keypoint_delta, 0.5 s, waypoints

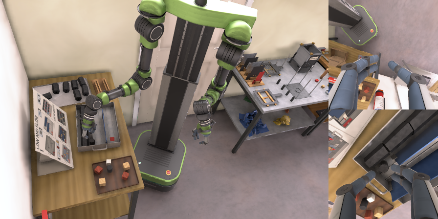R -251 1373 914, -1 100 0, 37 0 93, 34, tips 0 -26 145, 12 25 146, -12 25 146. L 397 1221 836, 0 100 0, 56 0 -83, 21, tips 0 20 146, 12 -18 146, -12 -19 147. Base. Camera 1484, 12 76 64, 99 -16 0

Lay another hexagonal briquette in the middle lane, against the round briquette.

R378506579520500494450499498t500501500i500500500m500500500 L499500500497500504502500496i500500500m500500500
